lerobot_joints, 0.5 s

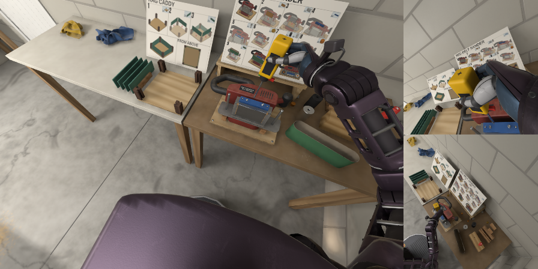R joints 51 45 -43 117 41 -46 107, 560 -47 361, 27 91 -32, 96 -29 0, 37, tips 12 12 105, 18 61 105, 3 61 105, -10 62 102, -23 66 92. Torso joints 723. Base. Head 19 61. Camera 114 19 626, 45 15 -88, 32 -95 0
{"j1.pos": 50.8, "j2.pos": 44.9, "j3.pos": -43.2, "j4.pos": 117.4, "j5.pos": 41.2, "j6.pos": -46.4, "j7.pos": 106.7, "grip.pos": 45, "thumb_x.pos": 12.2, "thumb_y.pos": 11.6, "thumb_z.pos": 104.8, "index_x.pos": 17.9, "index_y.pos": 60.8, "index_z.pos": 105.5, "middle_x.pos": 3.3, "middle_y.pos": 61.0, "middle_z.pos": 105.4, "ring_x.pos": -10.4, "ring_y.pos": 61.8, "ring_z.pos": 102.3, "little_x.pos": -23.4, "little_y.pos": 66.3, "little_z.pos": 92.1, "t1.pos": 723.2, "forward.pos": 0.0, "left.pos": 0.0, "turn_left.pos": 0.0, "pan.pos": 18.6, "tilt.pos": 61.3}

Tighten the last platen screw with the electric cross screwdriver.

{"j1.pos": 50.8, "j2.pos": 49.3, "j3.pos": -42.3, "j4.pos": 118.5, "j5.pos": 42.2, "j6.pos": -48.3, "j7.pos": 107.0, "grip.pos": 27, "thumb_x.pos": 14.2, "thumb_y.pos": 32.5, "thumb_z.pos": 100.8, "index_x.pos": 17.9, "index_y.pos": 49.9, "index_z.pos": 103.5, "middle_x.pos": 3.4, "middle_y.pos": 52.0, "middle_z.pos": 102.4, "ring_x.pos": -10.2, "ring_y.pos": 58.7, "ring_z.pos": 101.3, "little_x.pos": -23.5, "little_y.pos": 66.4, "little_z.pos": 92.1, "t1.pos": 723.2, "forward.pos": -0.1, "left.pos": 0.1, "turn_left.pos": 0.0, "pan.pos": 18.5, "tilt.pos": 61.3}
